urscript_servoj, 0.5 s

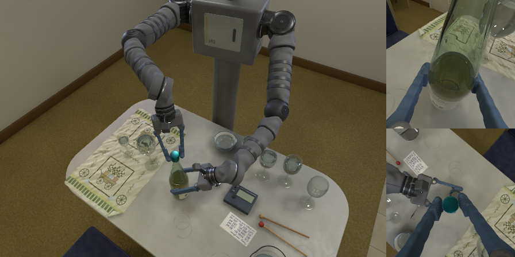R joints 94 9 -89 62 -117 85 -11, 704 44 295, 30 25 -92, 65 -76 0, 31. L joints 52 17 -44 49 -102 73 -96, 706 39 101, 20 -83 -52, -97 -23 0, 78. Camera 1149 351 1061, -58 -29 -76, -41 91 -4
servoj([1.6441, 0.1498, -1.5515, 1.0758, -2.0404, 1.4756, -0.1928]) # right
rq_move(191) # right
servoj([0.9056, 0.2946, -0.7630, 0.8483, -1.7801, 1.2721, -1.6703]) # left
rq_move(94) # left

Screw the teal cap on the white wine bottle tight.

servoj([1.7142, -0.0767, -1.6920, 0.9081, -2.2987, 1.7455, 0.7742]) # right
rq_move(255) # right
servoj([0.9077, 0.2962, -0.7681, 0.8535, -1.7864, 1.2701, -1.6593]) # left
rq_move(132) # left
